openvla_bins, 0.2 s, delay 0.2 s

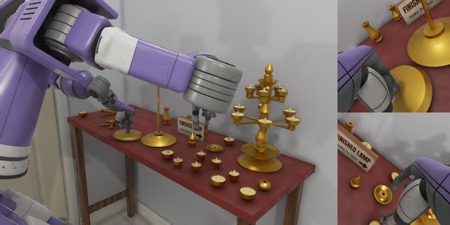R 116 39 950, 0 96 28, 66 -21 72, 29, tips 17 17 125, 21 83 125, 5 40 64, -10 38 59. L -175 75 1159, 0 96 29, -73 20 -65, 0, tips 21 -44 80, 17 -50 125, 6 -43 74, -10 -40 67. Base. Camera 431, 1 -96 -29

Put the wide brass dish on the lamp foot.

128 128 128 128 128 128 78 128 128 128 128 128 128 128 128 128 128 128 128 127 129 126 128 128 128 0 128 128 128 128 130 127 128 128 128 128 128 128 128 128 128
